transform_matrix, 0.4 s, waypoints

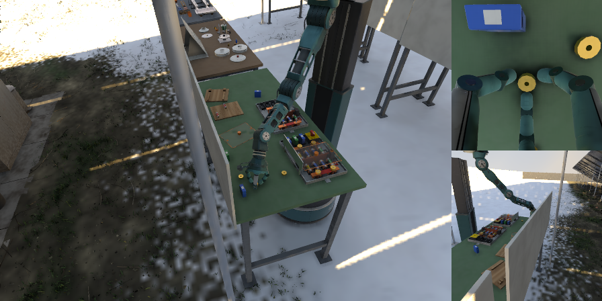R 622 130 868, 15 2 -99, -77 -62 -13, 34, tips 0 -26 152, 22 13 153, -21 12 152. Base. Camera 1190 734 1890, -41 -60 -69, -77 63 -9
matrix: 0.618 -0.771 0.154 0.622 -0.782 -0.624 0.017 0.130 0.083 -0.131 -0.988 0.868; gripper: 0.034; thumb: 0.000 -0.026 0.152; index: 0.022 0.013 0.153; middle: -0.021 0.012 0.152
base: 0.000 0.000 0.000

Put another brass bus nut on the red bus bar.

matrix: 0.618 -0.771 0.154 0.622 -0.781 -0.624 0.016 0.130 0.084 -0.130 -0.988 0.867; gripper: 0.022; thumb: 0.000 -0.019 0.152; index: 0.017 0.010 0.153; middle: -0.017 0.010 0.152
